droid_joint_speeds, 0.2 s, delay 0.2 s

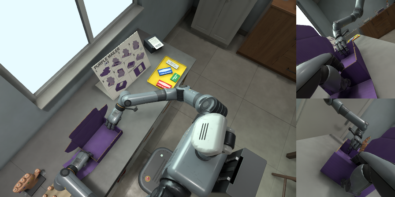R joints 32 32 -45 91 87 -54 -55, 518 15 36, 0 29 -96, 3 96 29, 11, tips 16 37 121, 25 65 125, 6 65 125, -14 66 121. L joints 15 39 -8 81 98 -81 -77, 518 249 38, 0 -37 -93, -17 91 -37, 0, tips 17 -41 123, 24 -53 125, 6 -45 64, -14 -43 57. Torso joints 684. Camera 189 248 1232, 19 -40 -90, -83 -55 6

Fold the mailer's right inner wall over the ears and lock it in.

[0.26, 0.04, -0.35, 0.07, -0.43, -0.02, 0.58, 1.00, -0.003, -0.024, 0.007, 0.000, 0.020, 0.006, 0.000, 0.010, 0.000, 0.000, 0.000, 0.000, 0.00, 0.01, 0.01, 0.01, 0.01, -0.01, 0.01, 1.00, 0.000, 0.000, 0.000, 0.000, 0.000, 0.000, 0.000, 0.000, 0.000, 0.000, 0.000, 0.000, -0.005]
